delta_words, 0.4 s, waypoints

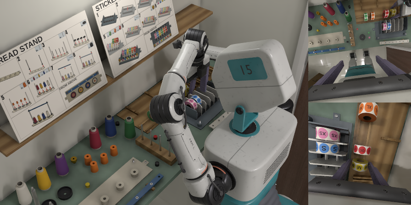R 118 1345 1626, -8 99 7, -76 -11 64, 68. L 119 1036 1207, 0 100 0, 64 0 77, 128. Base. Camera 1382, -1 66 75, 100 2 0

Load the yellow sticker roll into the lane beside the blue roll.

R right 0 close 6
